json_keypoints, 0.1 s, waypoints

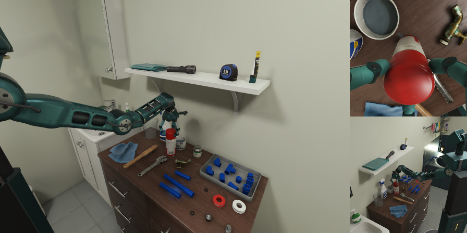R 527 431 164, 0 0 -100, -40 -92 0, 59, tips 0 -37 152, 33 19 152, -33 19 152. Camera 464 -391 654, 10 90 -42, 99 -11 0
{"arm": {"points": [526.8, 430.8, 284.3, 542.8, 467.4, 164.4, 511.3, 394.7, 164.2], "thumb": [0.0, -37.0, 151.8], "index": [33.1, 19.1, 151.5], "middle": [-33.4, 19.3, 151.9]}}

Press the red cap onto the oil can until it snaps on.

{"arm": {"points": [525.5, 430.2, 289.1, 539.3, 461.0, 169.6, 513.8, 402.3, 168.7], "thumb": [0.0, -20.4, 146.9], "index": [13.3, 7.2, 145.1], "middle": [-12.4, 6.3, 144.2]}}
